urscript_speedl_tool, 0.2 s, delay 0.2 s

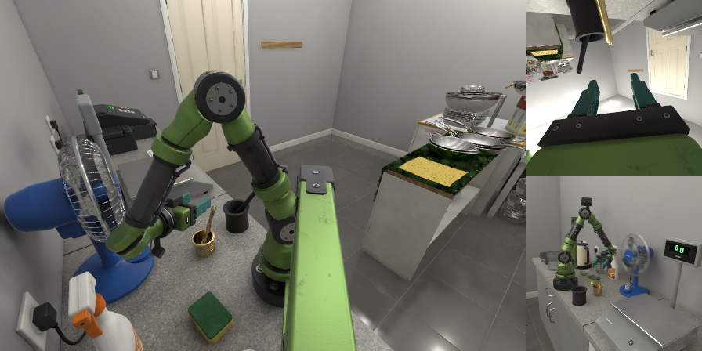R -185 375 506, 31 27 91, -95 0 32, 57. Camera 1441, 0 50 86, 100 0 0

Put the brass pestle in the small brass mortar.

halt
